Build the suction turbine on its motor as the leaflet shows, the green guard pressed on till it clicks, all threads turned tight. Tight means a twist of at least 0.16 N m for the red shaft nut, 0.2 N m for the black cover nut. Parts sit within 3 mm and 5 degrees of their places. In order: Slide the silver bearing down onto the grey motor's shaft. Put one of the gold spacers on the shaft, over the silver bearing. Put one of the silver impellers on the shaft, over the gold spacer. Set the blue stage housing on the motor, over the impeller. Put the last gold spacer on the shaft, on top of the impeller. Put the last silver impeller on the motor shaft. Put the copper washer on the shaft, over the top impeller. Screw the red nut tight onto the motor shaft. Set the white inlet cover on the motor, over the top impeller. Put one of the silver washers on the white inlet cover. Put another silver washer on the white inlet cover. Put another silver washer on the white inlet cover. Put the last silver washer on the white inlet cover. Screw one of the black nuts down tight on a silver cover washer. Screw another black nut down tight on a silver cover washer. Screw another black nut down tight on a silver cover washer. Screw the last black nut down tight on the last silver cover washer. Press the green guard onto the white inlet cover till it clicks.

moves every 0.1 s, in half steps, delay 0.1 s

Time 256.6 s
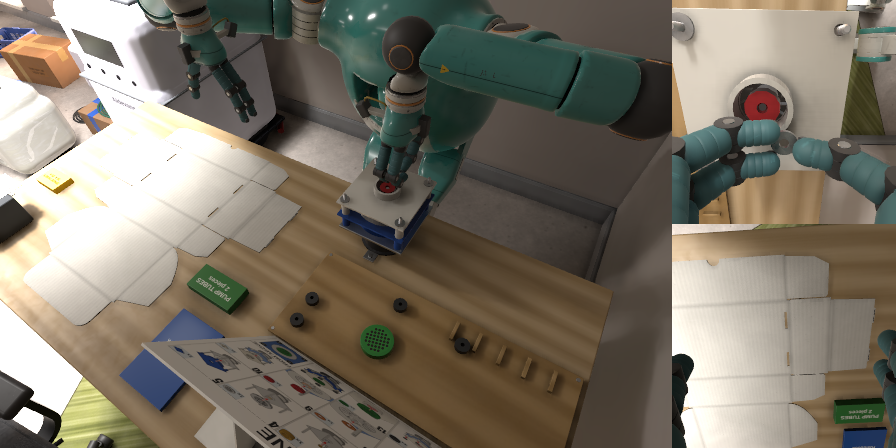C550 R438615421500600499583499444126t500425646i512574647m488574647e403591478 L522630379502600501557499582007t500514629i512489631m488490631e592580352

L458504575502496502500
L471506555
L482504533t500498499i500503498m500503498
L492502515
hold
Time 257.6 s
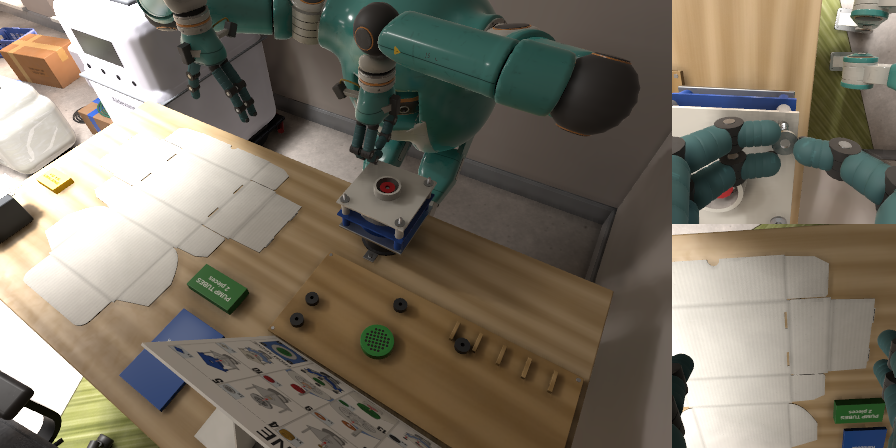C550 R438615421500600499583499444126t500425646i512574647m488574647e403591478 L514632394501600502555498583007t500515630i512490630m488491630e575577352

L500516500
L500510500
L500508500
L500508500
hold
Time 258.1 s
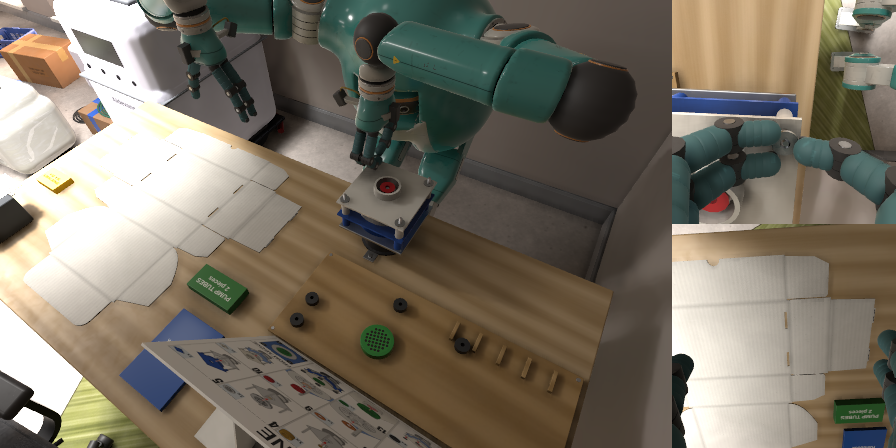C550 R438615421500600499583499444126t500425646i512574647m488574647e403591478 L514636394501600502555498583007t500515630i512490630m488491630e574579351

hold
hold
L500506500
L500512500
L500510500
L500506500i500501500m500501500
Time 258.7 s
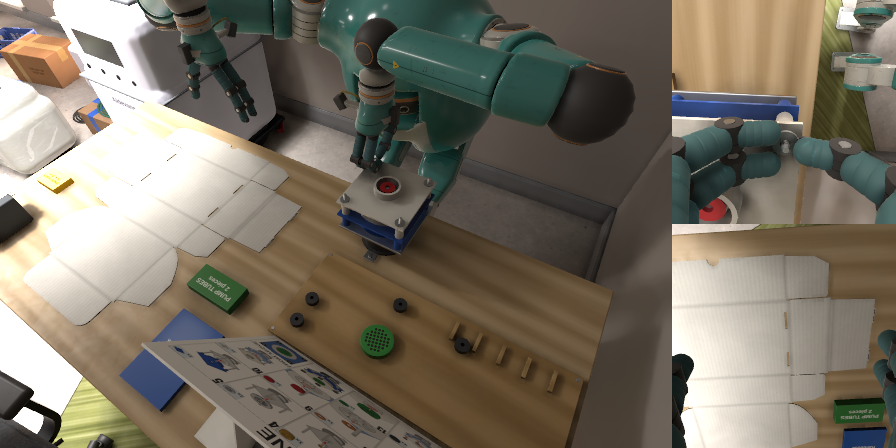C550 R438615421500600499583499444126t500425646i512574647m488574647e403591478 L514638394501600502555498583007t500515630i512490630m488491630e574580351

L500504500t500499500
Lt500501500i500499500m500499500
Lt500503500i500498500m500498500
Lt500504500i500496500m500496500
Lt500508500i500490500m500489500
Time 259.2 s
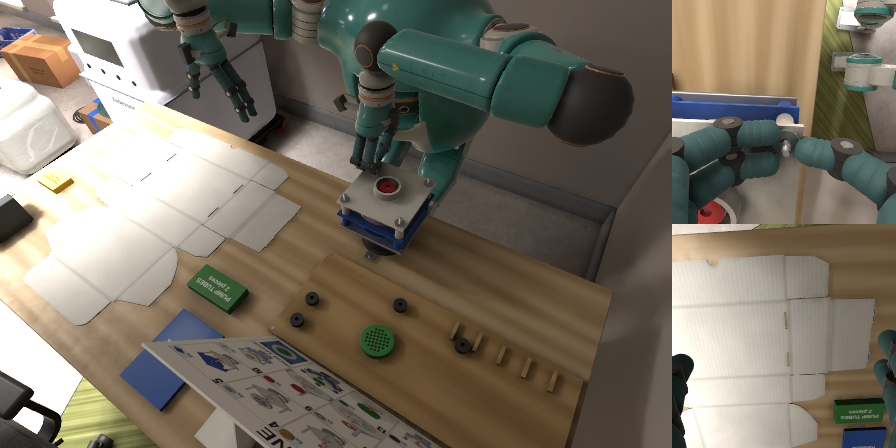C550 R438615421500600499583499444126t500425646i512574647m488574647e403591478 L514638394501600502555498583010t500517630i512489630m488490630e574580351

Lt500506500i500491500m500490500
Li500493500
Lt500501500
hold
Lm500499500
hold
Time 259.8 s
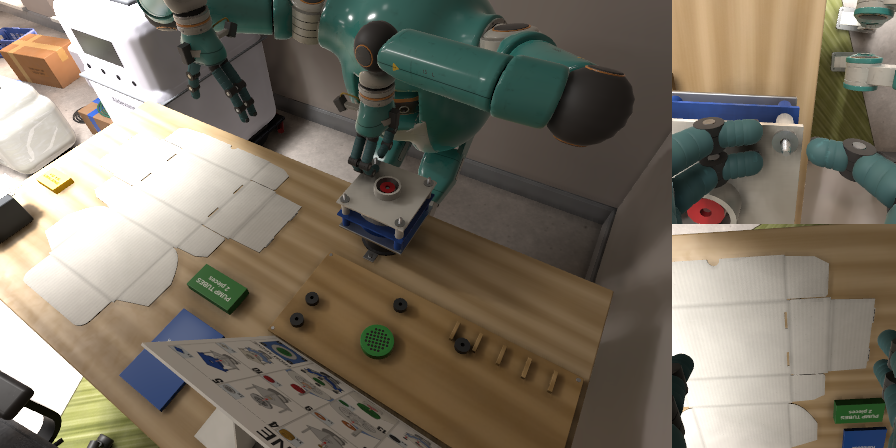C550 R438615421500600499583499444126t500425646i512574647m488574647e403591478 L514638394501600502555498583027t500523630i512479630m488479631e574580351

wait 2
L500488500
L500472500
L500454500
L500444500
L500452500
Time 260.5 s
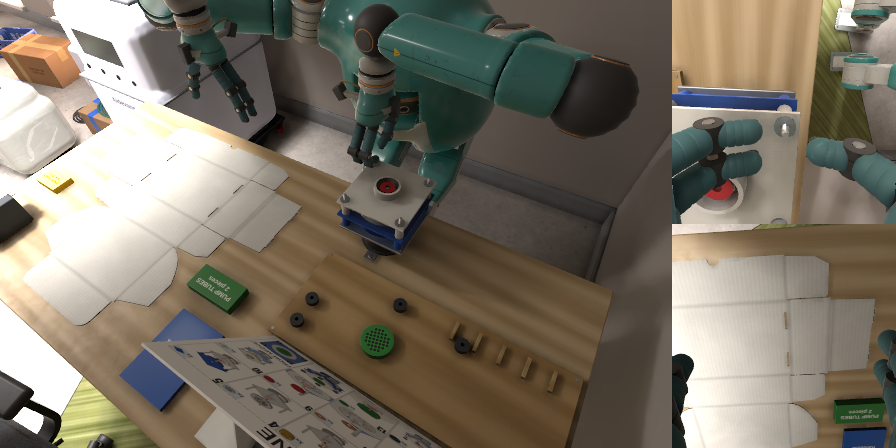C550 R438615421500600499583499444126t500425646i512574647m488574647e403591478 L514631394501600502555498583027t500523630i512479630m488479631e575578351

L500466500
L500482500
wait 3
Lt500502502i500498502m500498502
Lt500512511i500487511m500487511
Lt500531517i500468517m500468517
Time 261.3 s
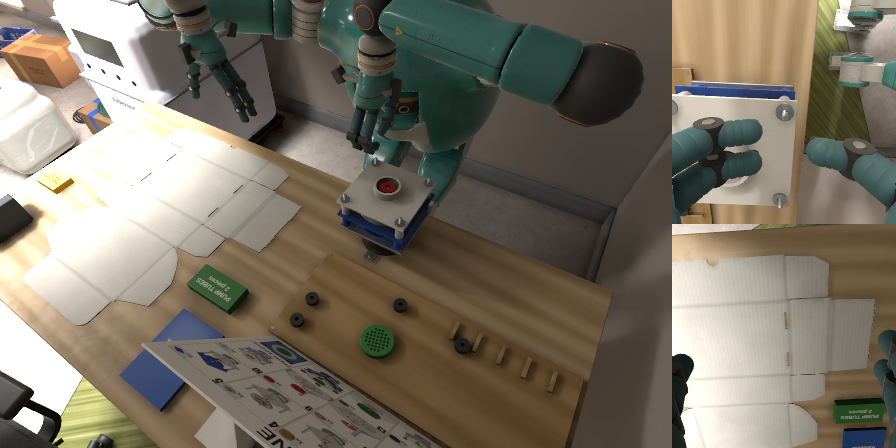C550 R438615421500600499583499444126t500425646i512574647m488574647e403591478 L514624394501600502555498583028t500524630i512478631m488478631e575574353

Lt500541513i500460513m500460513
Lt500537504i500466505m500466505
Lt500523499m500480500
Li500488498m500488498
Li500493499m500494499
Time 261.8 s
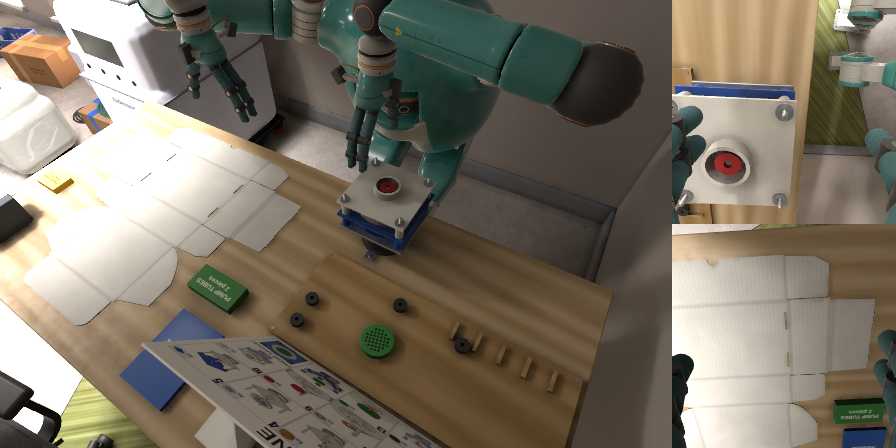C550 R438615421500600499583499444126t500425646i512574647m488574647e403591478 L514624394501600502555498583122t500572646i512433648m488432648e575574353

hold
L501500496t500491500i500510500m500509500
L502500488t500488500i500512500m500512500
L503500475t500489499i500511499m500511499e516500500
L505502461t500492499i500510499m500510499
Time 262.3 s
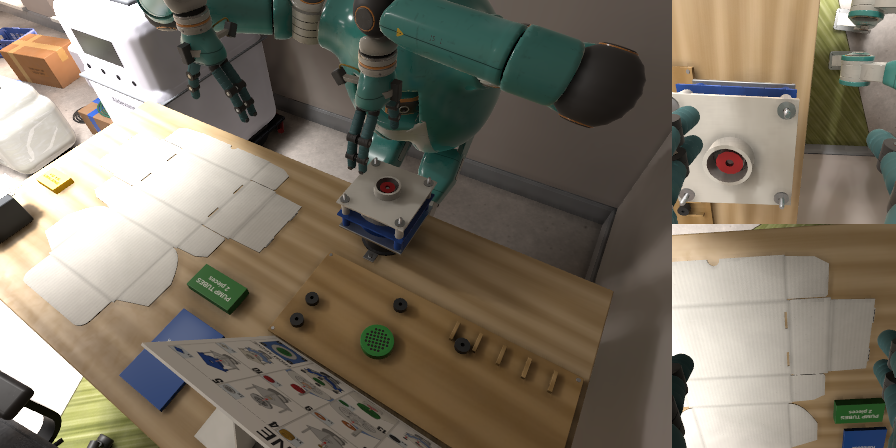C550 R438615421500600499583499444126t500425646i512574647m488574647e403591478 L514624393501600502555498583115t500567646i512435647m488435647e576575352

L505502451t500494500i500512500m500511500
L508502440t500494500i500513500m500512500
L509502434t500494500i500513500m500513500
L509502432t500493500i500512500m500512500
L509504432t500492500i500512500m500512500
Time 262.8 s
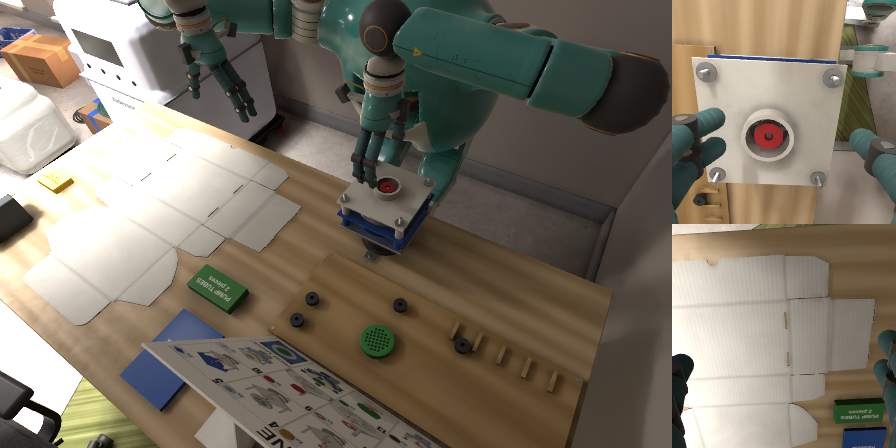C550 R438615421500600499583499444126t500425646i512574647m488574647e403591479 L515625379501600502555498583086t500556646i512453646m488452646e584578351

L509504432t500491500i500512500m500512500
L508502430t500491500i500512500m500512500
L509502432t500491500i500511500m500512500
L507502432t500491500i500505500m500505500
L507502432t500489500i500504500m500505500e510504501
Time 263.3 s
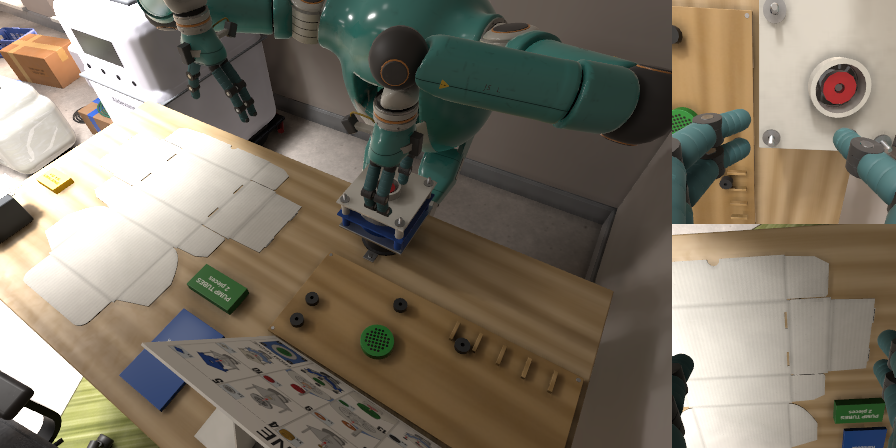C550 R438615421500600499583499444126t500425646i512574647m488574647e403591479 L518626360501600502555498583056t500543646i512470647m488470647e590582351

L509508434t500488500e506502501
L509516436t500499500m500502500
L508530442t500497499i500505499m500505499
L506546455i500501500m500501500
L503556467t500494499i500502500m500502500
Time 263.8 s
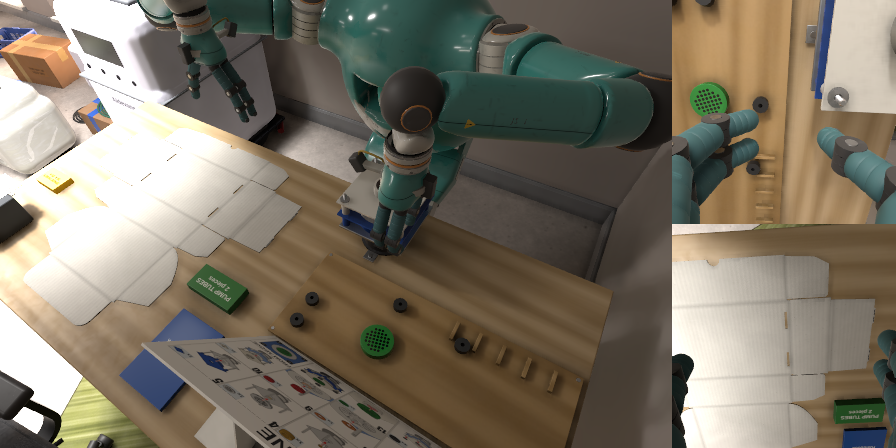C550 R438615421500600499583499444126t500425646i512574647m488574647e403591478 L520630342501600502555498583041t500533646i512475646m488475646e592584351

L503562475t500497500i500498500m500498500
L501566482t500499500i500501500m500501500
L500566486t500497499i500503499m500503499
L500560488t500499500i500500501m500500501
L502554488t500496500i500502500m500501500e502514498
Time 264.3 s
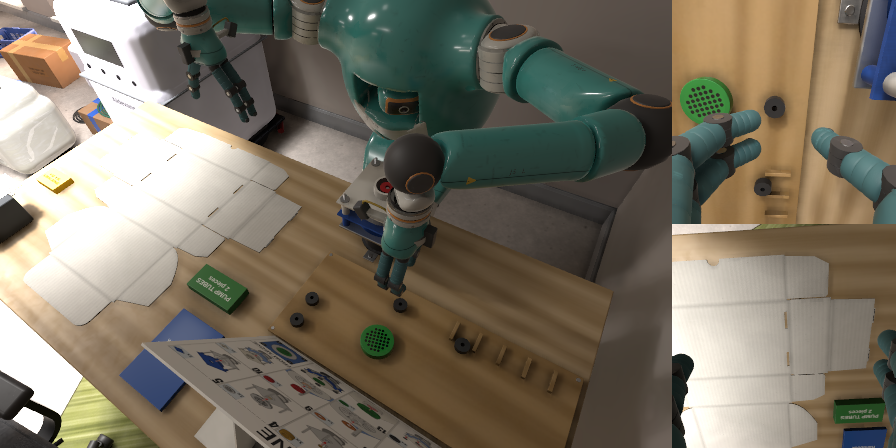C550 R438615421500600499583499444126t500425646i512574647m488574647e403591478 L521647335501600502555498583034t500528645i512476646m488477646e593591349

L503542490t500500501i500497501m500497501
L501528494i500498500m500498500
L500518498
hold
hold
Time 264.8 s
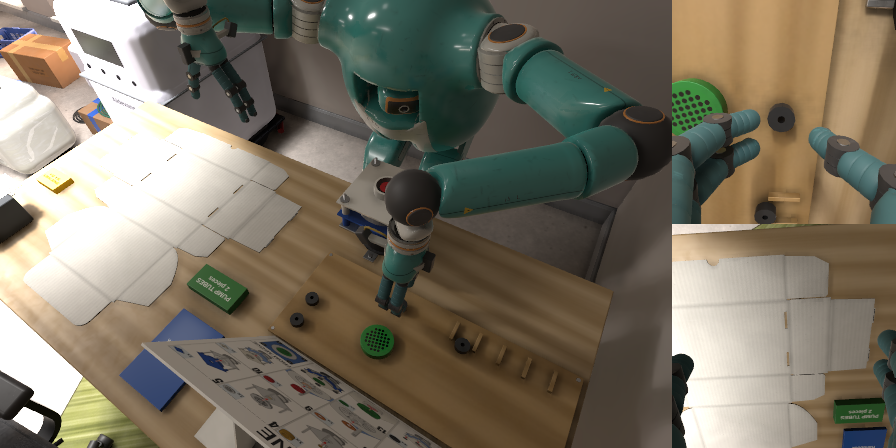C550 R438615421500600499583499444126t500425646i512574647m488574647e403591479 L521658333501600502555498583034t500527645i512475647m488475647e593595349

hold
L500512500
L500526500
L502530500
L502526500
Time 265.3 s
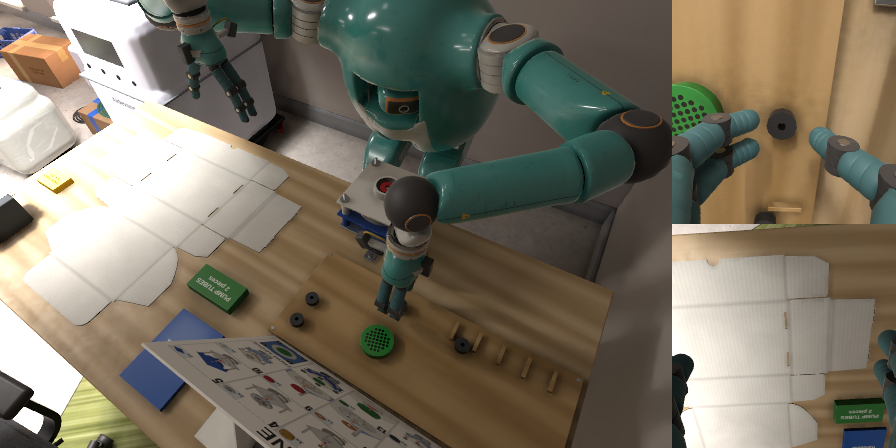C550 R438615421500600499583499444126t500425646i512574647m488574647e403591479 L521661333501600502555498583035t500527645i512475647m488475647e593596348

L500520500
L500514500t500496500i500504500m500504500
L500508500t500495500i500505500m500505500
L500506500t500495500i500505500m500505500
Lt500495500i500505500m500505500
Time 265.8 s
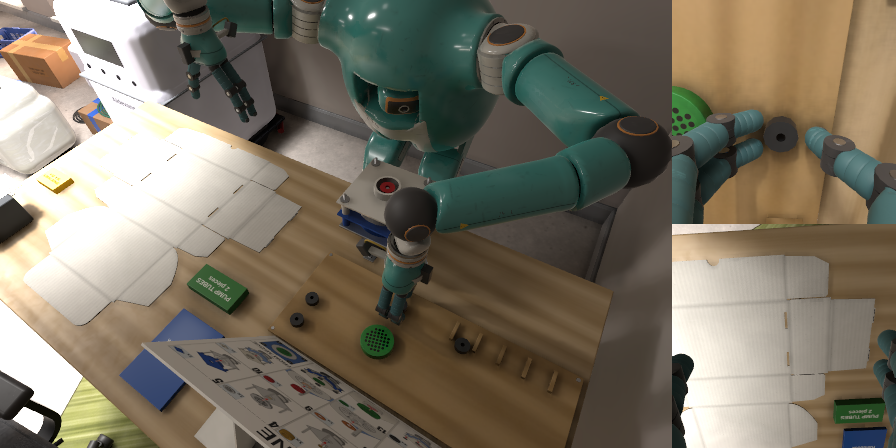C550 R438615421500600499583499444126t500425646i512574647m488574647e403591479 L521666333501600502555498583027t500523645i512478647m488478647e593598348

Lt500495500i500505500m500505500
Lt500495500i500505500m500505500
Lt500495500i500505500m500505500
Lt500497499i500502499m500502499
Lt500492496i500506497m500506497
Lt500486494i500511496m500511496
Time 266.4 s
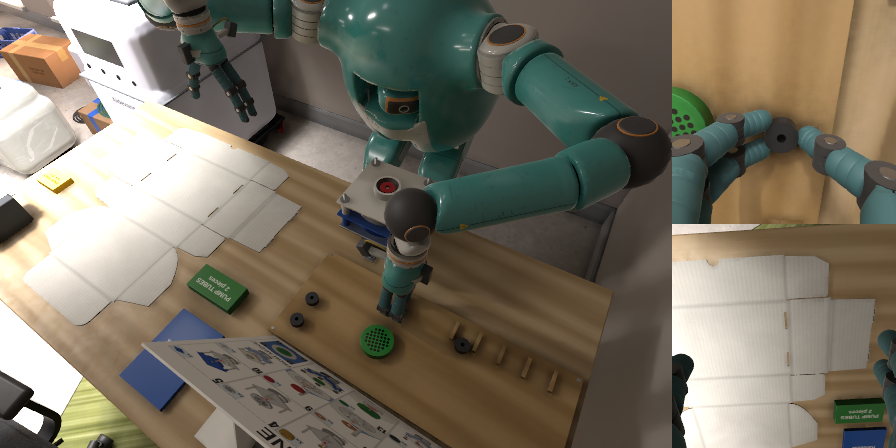C550 R438615421500600499583499444126t500425646i512574647m488574647e403591479 L521666333501600502555498583018t500518646i512483647m488483647e593598348

Lt500484493i500512495m500512495
L500498500i500512496
L500490500m500512496
L498478500500496500500
L499458504500478500500
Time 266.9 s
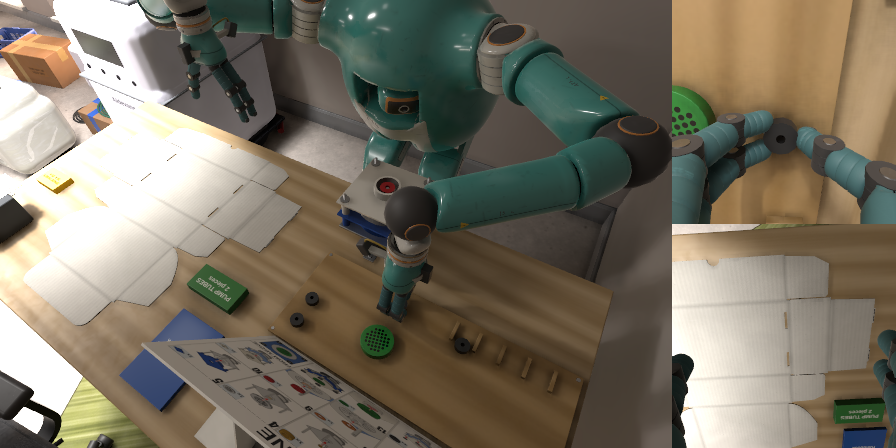C550 R438615421500600499583499444126t500425646i512574647m488574647e403591479 L521664333501600502555498584015t500516645i512484646m488484646e593598348

L501440506500458500500
L501424508500438500500e501464506
L500414512500424500500e501458508
L501410518500414500500e499460508
L499412524500408500500e497460508
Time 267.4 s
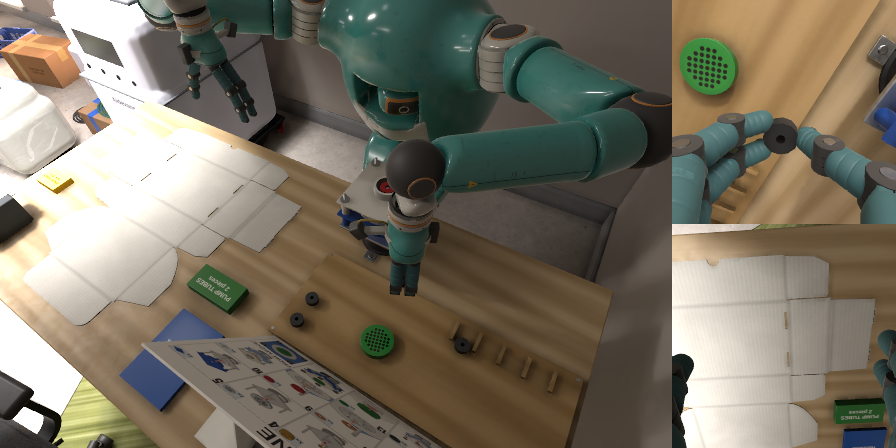C550 R438615421500600499583499444126t500425646i512574647m488574647e403591478 L521645335500600501505499600015t500516645i512484646m488484646e594590350

L499420536502406500500
L499432553502408500500
L499454567500416498500
L500474571500428500500
L500492557500450500500
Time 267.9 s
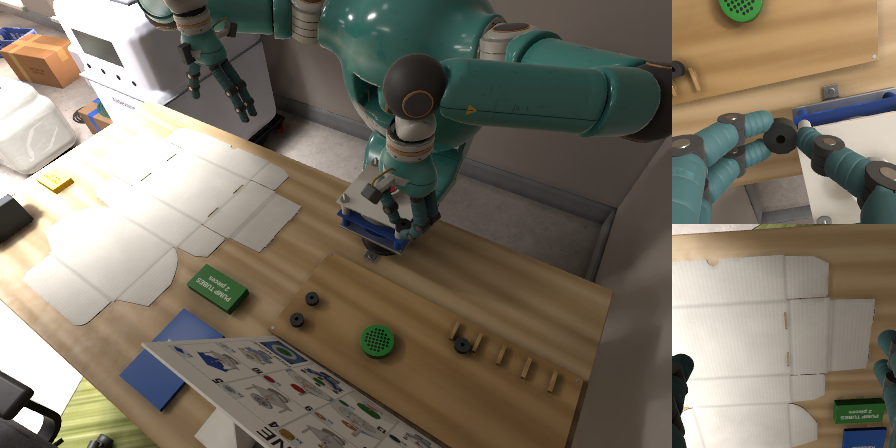C550 R438615421500600499583499444126t500425646i512574647m488574647e403591478 L521627349501600501429500571015t500516645i512484646m488484646e594581352

L499500536502470500500
L499502518502486500500
hold
hold
hold
L500506500
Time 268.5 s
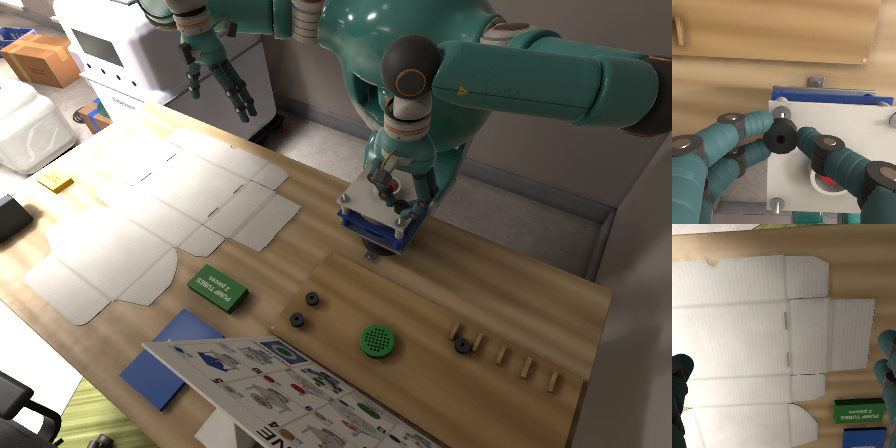C550 R438615421500600499583499444126t500425646i512574647m488574647e403591479 L521626356501600501417500555015t500516645i512484646m488484646e594579352

L502510500
L502514500
L500518500
L500516500
L500510498
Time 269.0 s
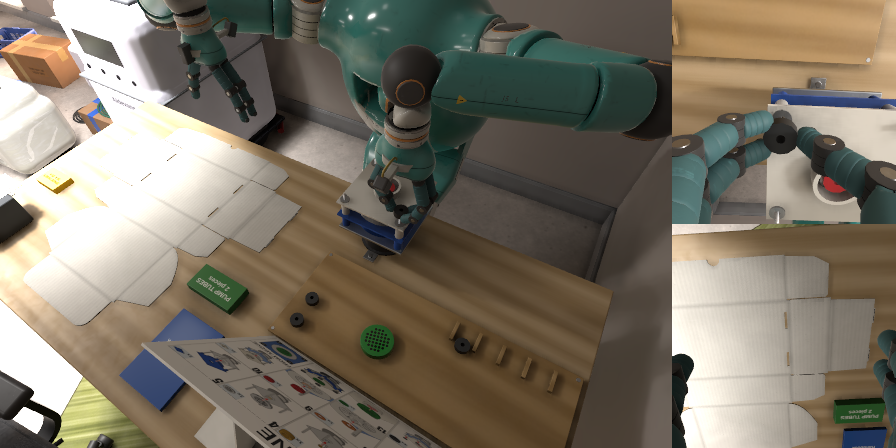C550 R438615421500600499583499444126t500425646i512574647m488574647e403591479 L521630356501600502417500556015t500516645i512484646m488484646e594581352

L500508498e500496502
L500508500
hold
hold
hold
L500504500
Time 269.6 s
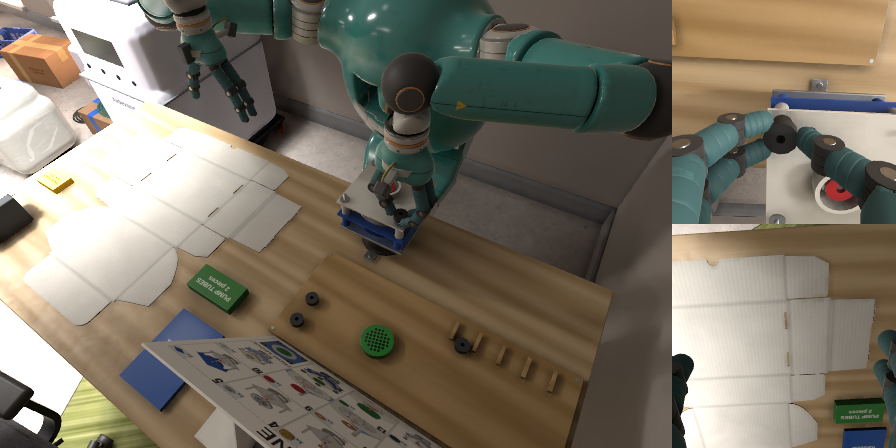C550 R438615421500600499583499444126t500425646i512574647m488574647e403591478 L521632356501600502417500555015t500516645i512484646m488484646e595580352

L500508500
L500508500
hold
hold
L500502500500544500500t500483493i500513495m500514495
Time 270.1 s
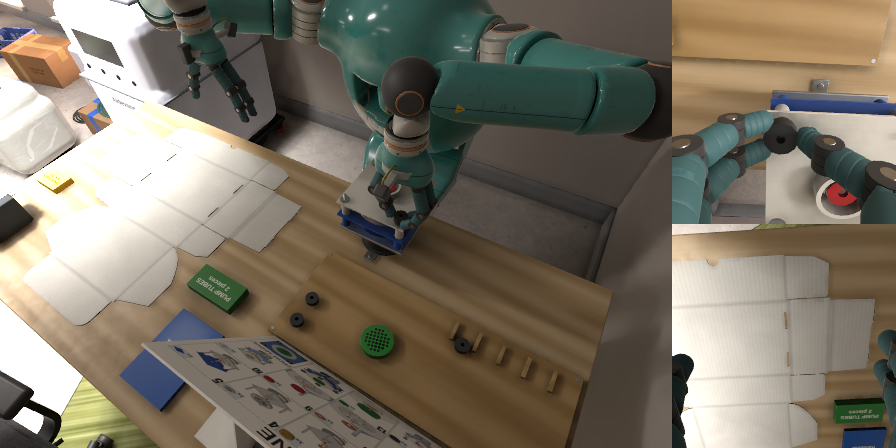C550 R438615421500600499583499444126t500425646i512574647m488574647e403591478 L521633356501600501417500555015t500517645i512484646m488484646e595581352

L500502502500588500500t500481492i500515494m500516494
L500502502500604500500t500481491m500516493
L502502500500606500500e502502500
L502502500500606500500
L502500500500606500500
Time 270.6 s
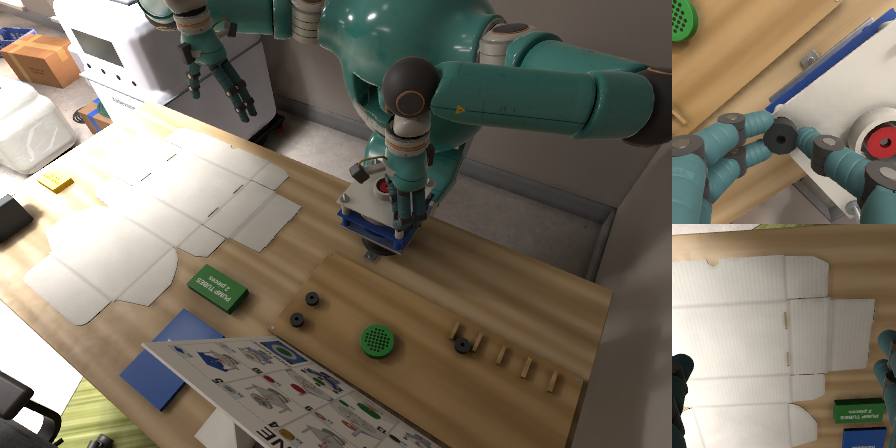C550 R438615421500600499583499444126t500425646i512574647m488574647e403591478 L521633356501600501485499599015t500516645i512485646m488485646e595583352

L502500498500606500500
L500502498500604500500
L500500498500606500500
L500500498500606500500e498506498
L500502498500606500500
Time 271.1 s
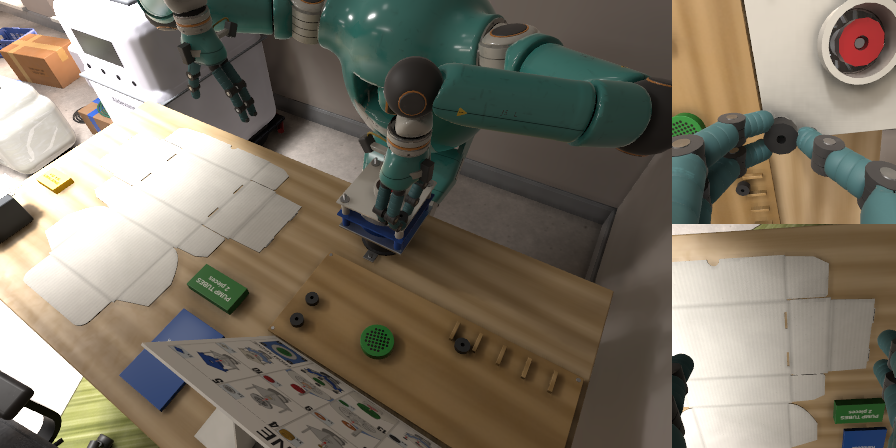C550 R438615421500600499583499444126t500425646i512574647m488574647e403591478 L522633356500600501575499566015t500517645i512485646m488485646e595586351

L500500498500606500500
L500500498500604498500e498504498
L500502498500606498500
L498500498500606500500
L498500498500606500500
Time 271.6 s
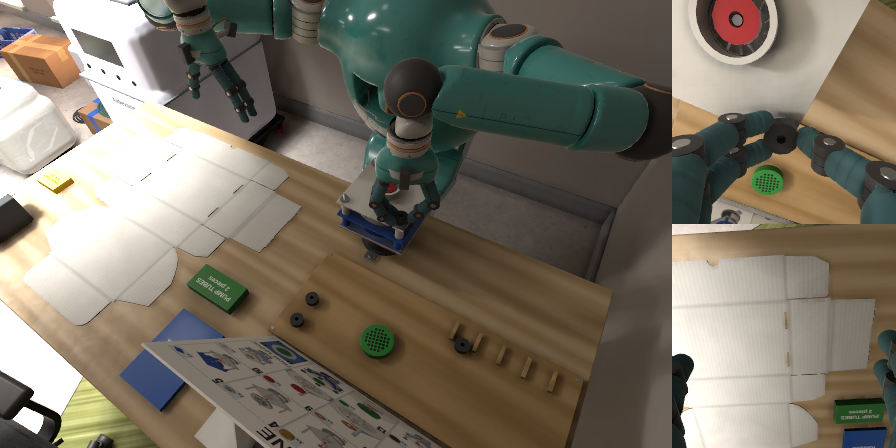C550 R438615421500600499583499444126t500425646i512574647m488574647e403591478 L522633355501600502596500472015t500517645i512485646m488485646e595587350

L498502498500606500500e500506498
L498502498500606500500
L498500498500606500500
L498500498500604500500
L496502499500604500500
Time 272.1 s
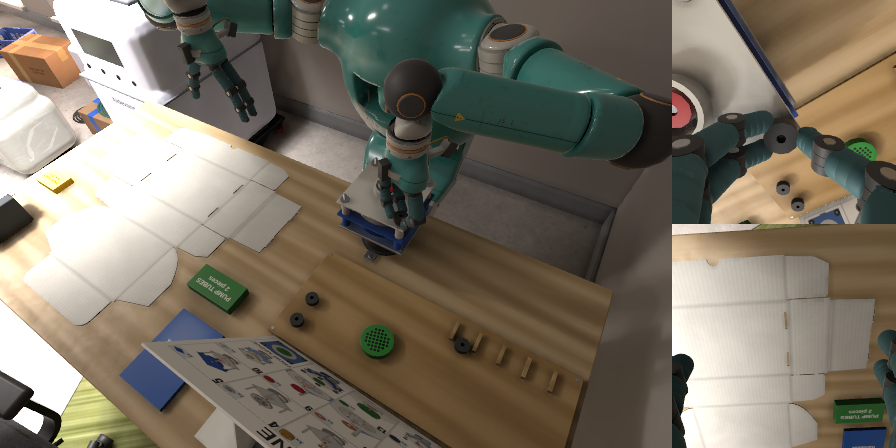C550 R438615421500600499583499444126t500425646i512574647m488574647e403591479 L522633355501600502527502404014t500516645i512485646m488485646e594590350

L496500501498606500500e496504499
L498500500498606500500
L498500500500606500500
L498500500500606500500
L498500500500606500500t500485494i500512496m500511496e498506498
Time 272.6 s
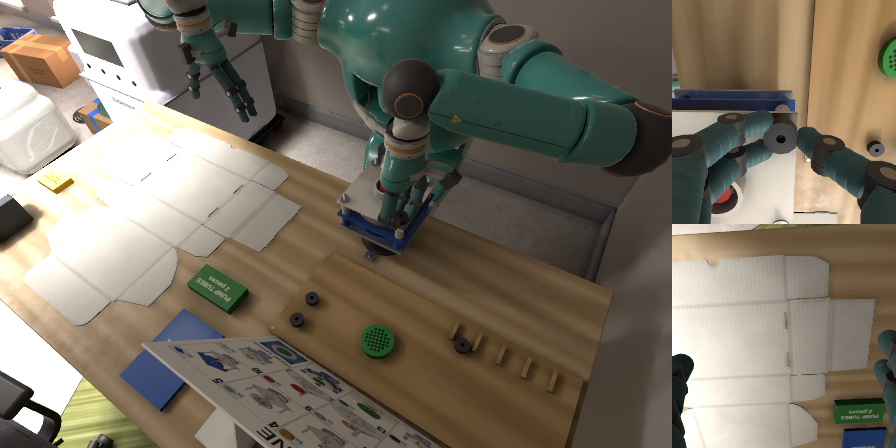C550 R438615421500600499583499444126t500425646i512574647m488574647e403591478 L521633355501600502434502425014t500516645i512484646m488485646e593593349

L498502502500606500500t500495498i500504499m500504499
L498500502500598500500t500501500i500499500m500499500
L498500500500560500500t500502500i500498500m500498500
L498502500500510500500t500503500i500497500m500497500
L500502498500454500500t500504500i500497500m500497500
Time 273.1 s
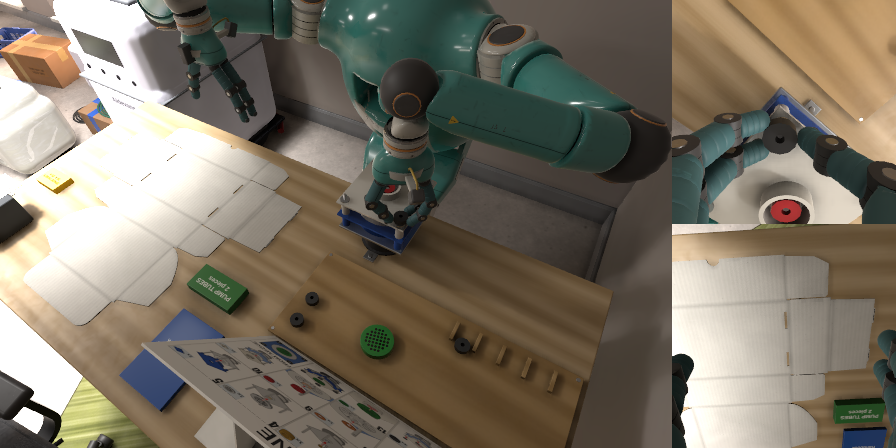C550 R438615421500600499583499444126t500425646i512574647m488574647e403591478 L521633355501600502400501491019t500518645i512481647m488482646e591595348

L500500498500412500500m500497500e508488503
L502500498500394500500
L502500498500390500500t500501500i500498500
L502500498500390500500t500502500m500499500
L502500498500390500500m500499500e506488503
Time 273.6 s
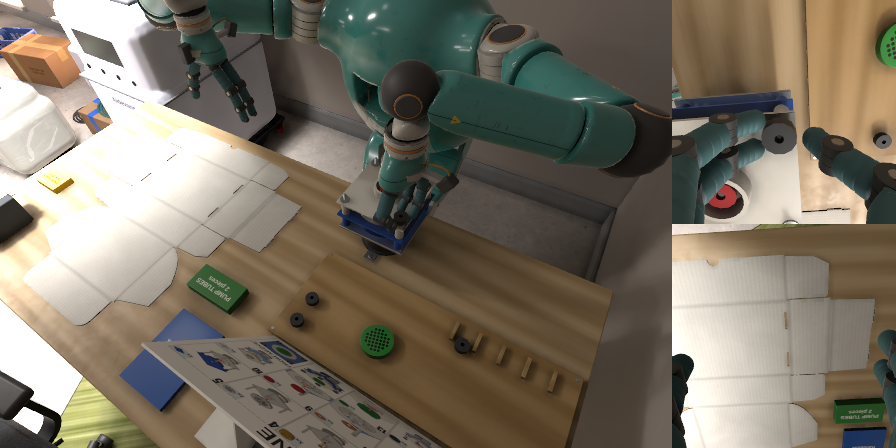C550 R438615421500600499583499444126t500425646i512574647m488574647e403591479 L521633355501600502442502418026t500522645i512478647m488479646e592593349

L502500500500390500500m500499500
L502500500500392500500
L502500500500392500500e505488503
L502500500500390500500
L500498500500390500500
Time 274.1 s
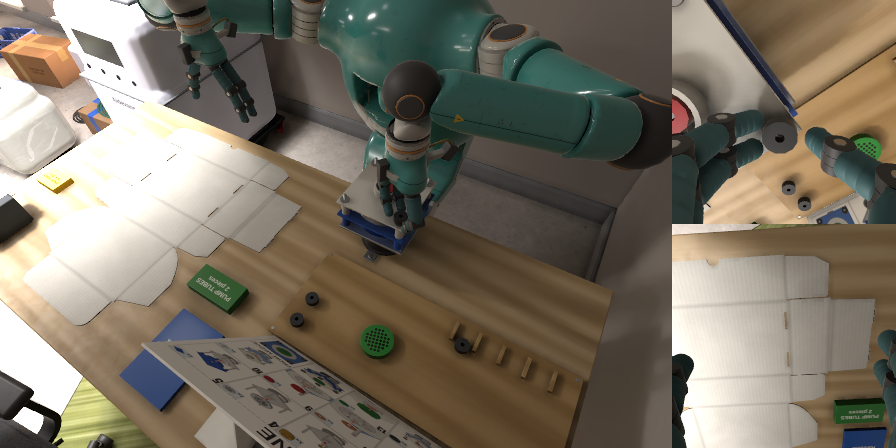C550 R438615421500600499583499444126t500425646i512574647m488574647e403591479 L521633355501600501541501409029t500524645i512478647m488478646e594590349

L500500502500390500500
L500500502500390500500e503486504
L502500502500392500500
L502500502500392500500
L500500502500390502500
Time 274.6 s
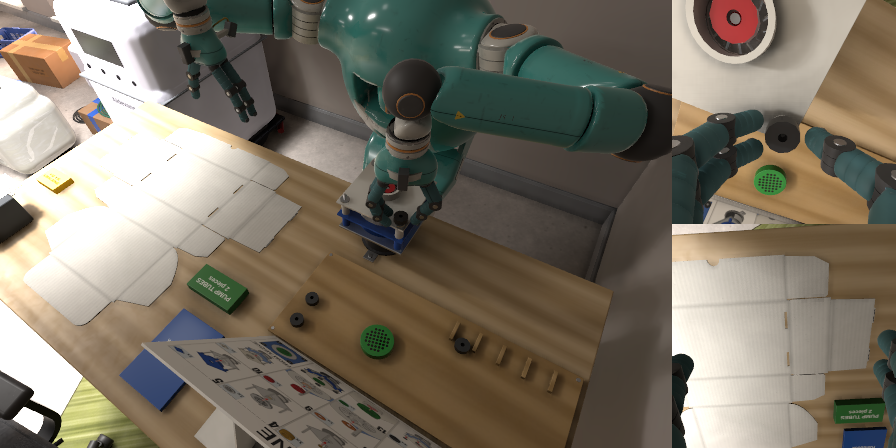C550 R438615421500600499583499444126t500425646i512574647m488574647e403591478 L522633355501600501599499489029t500524645i512478647m488478646e594588350

L500500502500390502500e503490504
L500500502500392500500
L498500502500392500500
L498500502500390500500e498490502
L498500500500390500500
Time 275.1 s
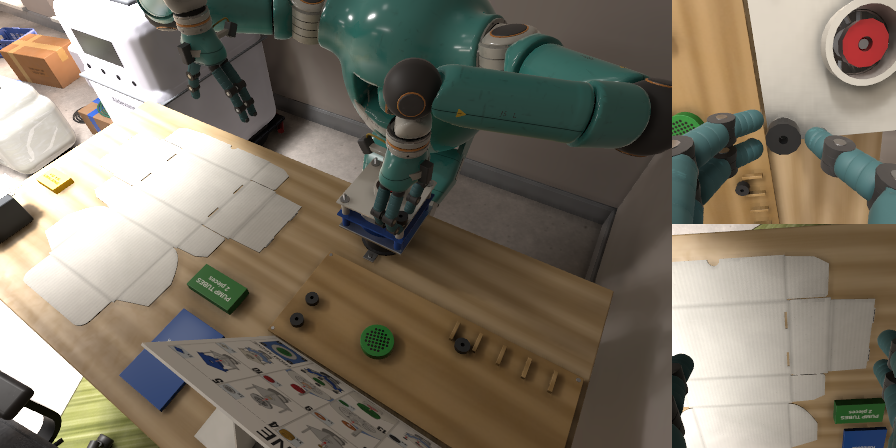C550 R438615421500600499583499444126t500425646i512574647m488574647e403591478 L522633356501600501560498580029t500524645i512478647m488478646e595586351

L498500500500390500500e501486504
L498500500500390500500
L498498500500392500500
L498500500500392500500
L498500500500390500500t500497500i500504500m500504500e501486504
